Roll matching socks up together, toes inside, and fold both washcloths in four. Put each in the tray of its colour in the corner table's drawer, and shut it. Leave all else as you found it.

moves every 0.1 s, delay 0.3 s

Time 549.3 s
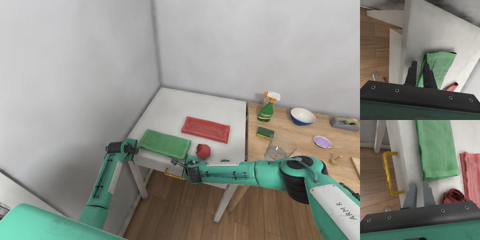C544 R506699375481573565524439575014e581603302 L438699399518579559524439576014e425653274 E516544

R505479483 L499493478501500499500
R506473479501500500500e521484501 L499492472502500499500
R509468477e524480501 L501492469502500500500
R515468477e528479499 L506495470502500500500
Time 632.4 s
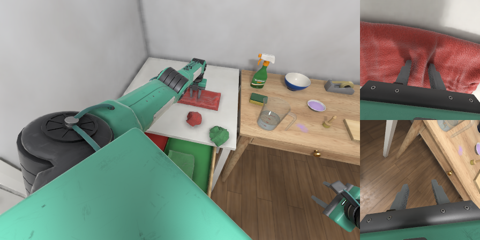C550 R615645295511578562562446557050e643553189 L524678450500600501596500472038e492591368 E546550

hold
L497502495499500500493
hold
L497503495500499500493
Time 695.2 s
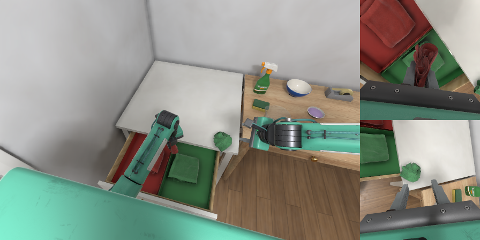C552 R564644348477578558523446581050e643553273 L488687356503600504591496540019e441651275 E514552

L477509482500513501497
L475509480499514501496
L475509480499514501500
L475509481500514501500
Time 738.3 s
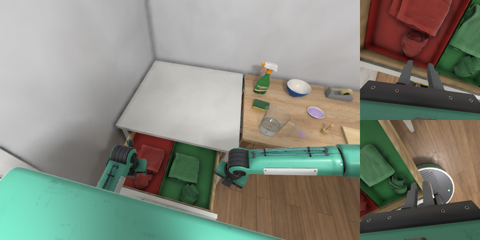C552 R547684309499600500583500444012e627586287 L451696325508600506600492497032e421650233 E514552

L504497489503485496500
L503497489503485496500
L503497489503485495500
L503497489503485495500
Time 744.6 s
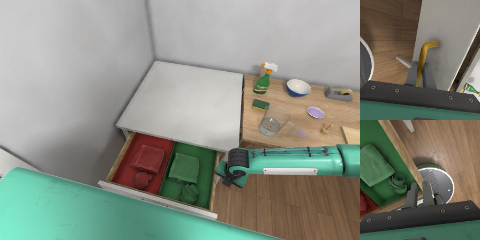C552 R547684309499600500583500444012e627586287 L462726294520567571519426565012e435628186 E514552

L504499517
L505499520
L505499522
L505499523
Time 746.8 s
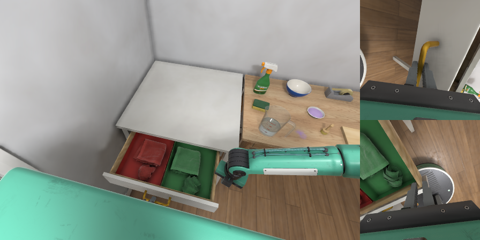C552 R547684309499600500583500444012e627586287 L464726304520567571519426565012e438633192 E514552

Le496500500
hold
L499500498
L499500500
L500500502
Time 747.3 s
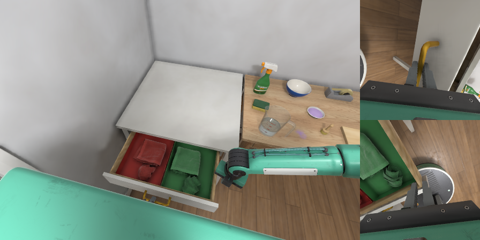C552 R547684309499600500583500444012e627586287 L464726304520567571519426565012e438633192 E514552

L501500505
L501500507
L502500509
L502500512
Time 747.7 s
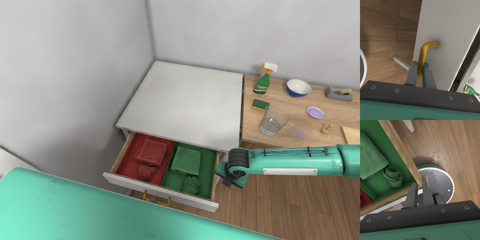C552 R547684309499600500583500444012e627587287 L464726304520568571519426565012e438633193 E514552

L503500513
L503500513
L503500513
L503500513e499507509
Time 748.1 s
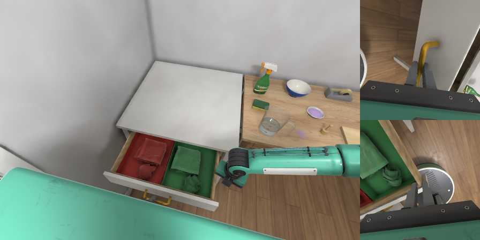C552 R547684310499600500583500444012e627587288 L465726306519568570519427566012e439634194 E514552

L503500513
L503500513
L503500513
L503500513
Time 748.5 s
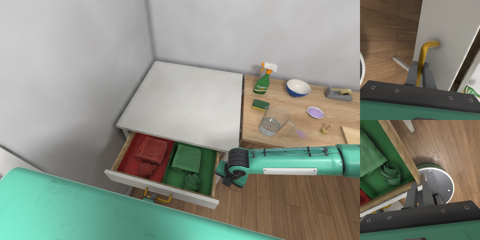C552 R547684310499600500583500444012e627586288 L466726308519569570519427566012e439635195 E514552

L503500513
L503500513e498506510
L503500513
L503500513
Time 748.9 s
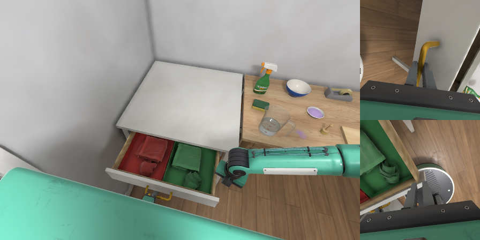C552 R547684310499600500583500444012e627586288 L466726311519569570519427566012e440636197 E514552

L503500513
L503500512
hold
hold
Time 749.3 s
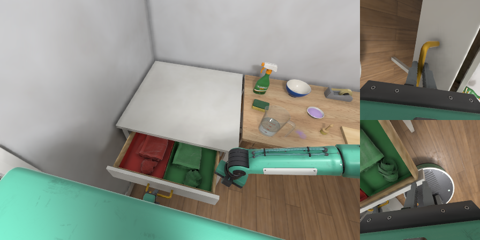C552 R547684310499600500583500444012e627587287 L467726313519569570519427566012e439638199 E514552

hold
L502500508
L502500509
L502500511
L503500512
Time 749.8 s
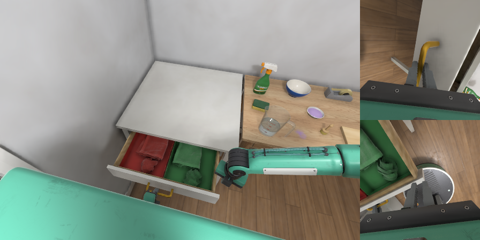C552 R547684310499600500583500444012e627587287 L467726314519569570519427566012e440638200 E514552

L503500514
L504500515
L504500517
L505499519
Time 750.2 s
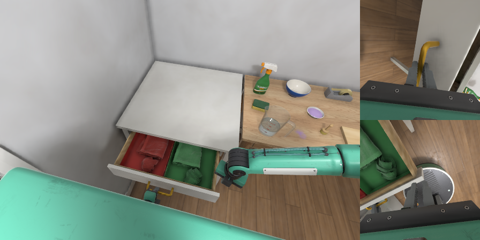C552 R547684310499600500583500444012e627587287 L468726316519569570519427566012e440639201 E514552

L505499520
L505499520
L505499520
L505499520
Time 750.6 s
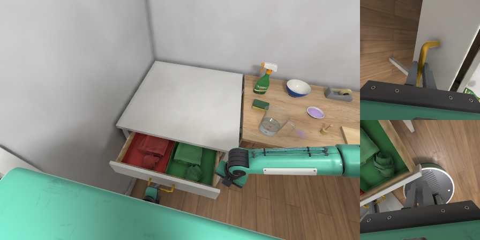C552 R547684310499600500583500444012e627587287 L469726320519569570519427566012e442641204 E514552

L505499519
L505499519
L505499520
L505499520
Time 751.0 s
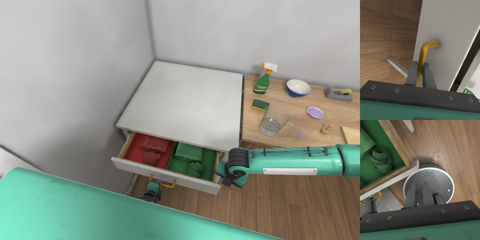C552 R547684310499600500583500444012e627587287 L471726326519569570519427566012e443643208 E514552

L505499520
L505499519e500507516
L505498520
L505498520
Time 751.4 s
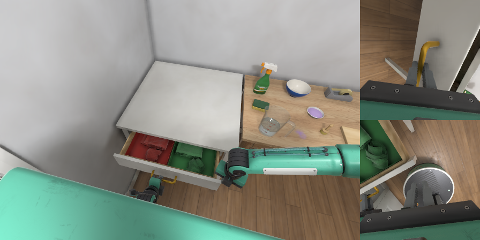C552 R547684310499600500583500444012e627587287 L472726331519569570519427566012e445645212 E514552

L505498520
L505498520
L505498519
L505498520
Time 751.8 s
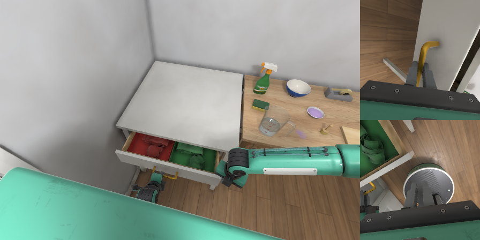C552 R547684310499600500583500444012e627587287 L474726337519569570519427566012e446647217 E514552

L505498520
L505498520
L505498519
L505498519
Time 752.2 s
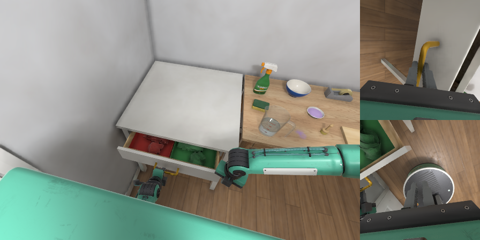C552 R547684310499600500583500444012e627587287 L475726342519569570519427566012e448648221 E514552

L506498520
L506498520
L506497520
L505497519
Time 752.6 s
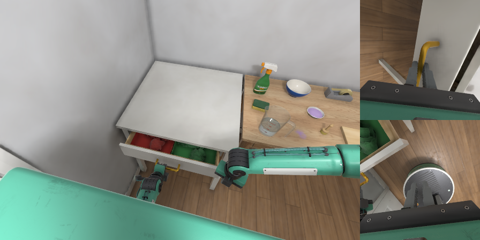C552 R547684310499600500583500444012e627587287 L477726348519569570519427566012e449649226 E514552

L505497520
L505497519
L506497519
L506497520
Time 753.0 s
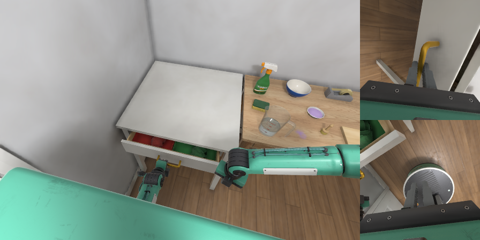C552 R547684309499600500583500444012e627587287 L478726353519569570519427566012e451651231 E514552

L506497520
L506497520
L506497519
L506497519
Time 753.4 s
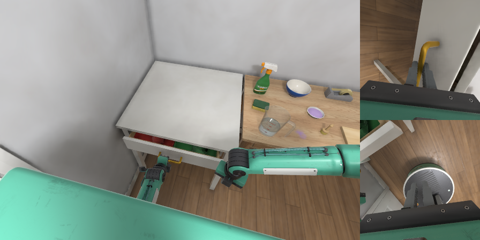C552 R547684309499600500583500444012e627587287 L480726359519569570519427566012e453651236 E514552

L506497519
L506496520
L506496519
L505496518
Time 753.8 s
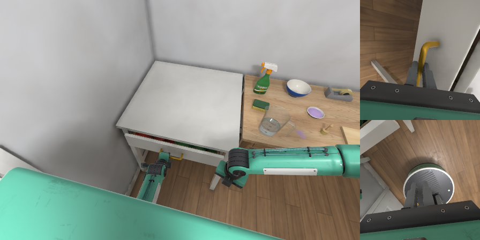C552 R547684309499600500583500444012e627587287 L481726364519569570519427566012e455652241 E514552

L505496516
L504496514e496502514
L504496512
L504496511
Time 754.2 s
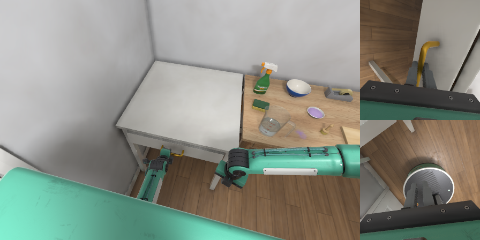C552 R547684309499600500583500444012e627587287 L483726369519569570519427566012e456652246 E514552

L503496510
L503496508
hold
hold
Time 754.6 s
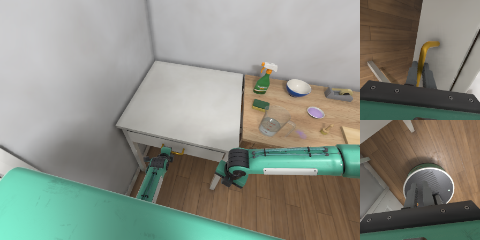C552 R547684309499600500583500444012e627586287 L483726371519569570519427566012e455652249 E514552

L503496507
L503496508
L503496509
L504496511
L504496512
L504496512
L504496512
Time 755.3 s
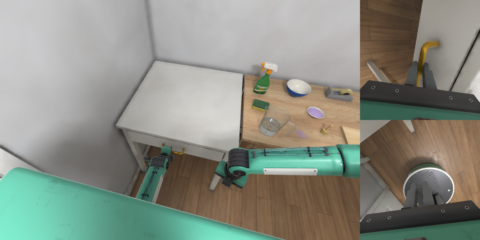C552 R547684309499600500583500444012e627586287 L484726372519569570519427566012e456652250 E514552

L504496511
L504496511
L504496511
L504496512
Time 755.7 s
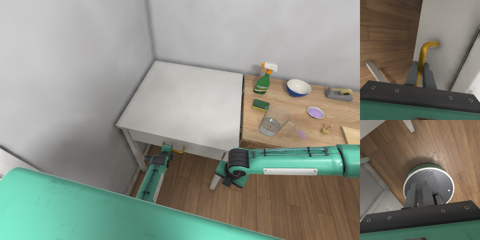C552 R547684309499600500583500444012e627586287 L484726374519569570519427566012e456652252 E514552

L504496513
L505495515502501499500
L500500500500500500500
hold
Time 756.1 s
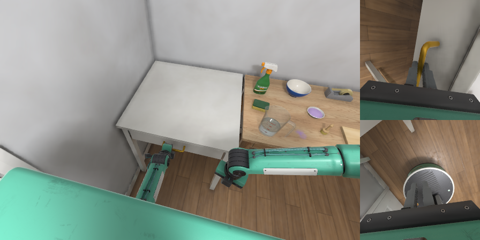C552 R547684309499600500583500444012e627586287 L485726376519569570519428566012e457652254 E514552

L500500500
hold
hold
hold
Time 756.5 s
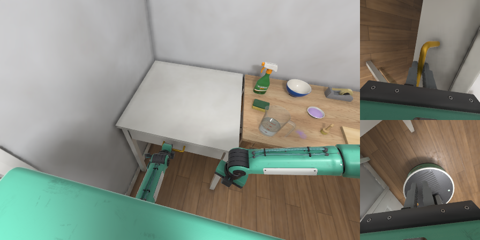C552 R547684309499600499583500444012e627586286 L484726375519570569519428567012e456652253 E514552

L499499500
hold
hold
hold
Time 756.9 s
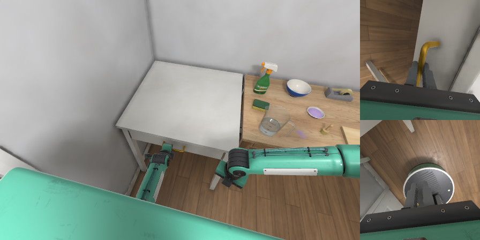C552 R547684309499600500583500444012e627586287 L484726375519569569519428567012e456652253 E514552

L499499499500500500517
hold
hold
hold
hold
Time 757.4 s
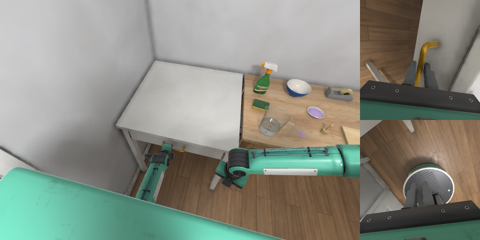C552 R547684309499600500583500444012e626586286 L484726375519569569519428567028e456652253 E514552

hold
L500500500
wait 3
L499498498
L499497497
L499496496
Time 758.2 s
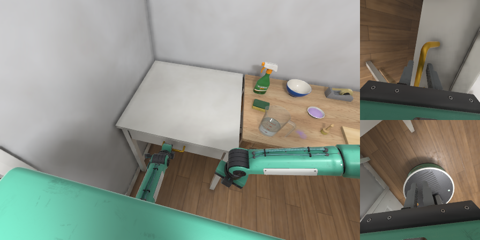C552 R547684309499600500583500444012e626586286 L484726375519569569519428567029e456652253 E514552

L499495496e496501497
L498495496e494501497
L498496495e495501497
L498495495e496500496
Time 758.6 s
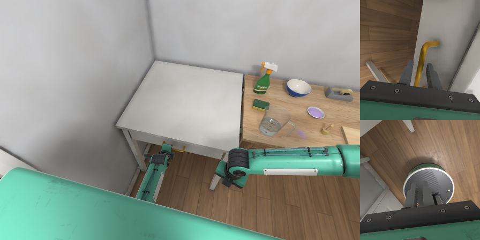C552 R547684309499600500583500444012e626586286 L484725374519569569519428567029e456652252 E514552

L498495495e496500497
L498495496e496500497
L499495496e497501497
L499496495
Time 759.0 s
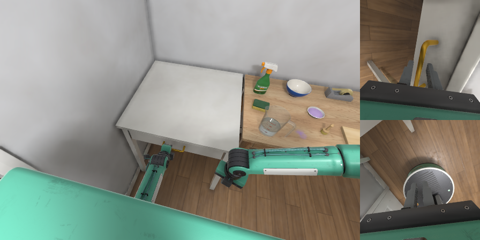C552 R547684309499600500583500444012e627586286 L483724372519569569519428567029e454653249 E514552

L499496495
L498495495
L498495495
L498495495
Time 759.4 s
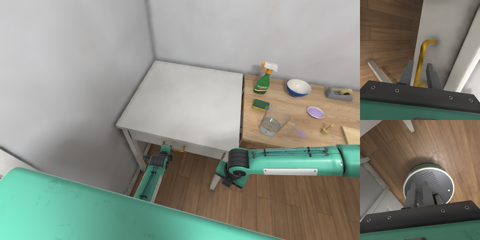C552 R547684309499600500583500444012e627586286 L483722371519570569519428567029e453653247 E514552

L499495496
L499495496
L499495496
L498495495
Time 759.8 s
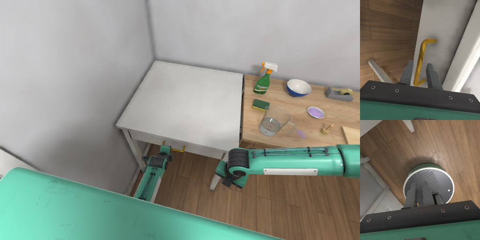C552 R547684309499600500583500444012e627586286 L482720369519569569519428567029e452653245 E514552

L498496495
L498496495
L499495496
L498495496
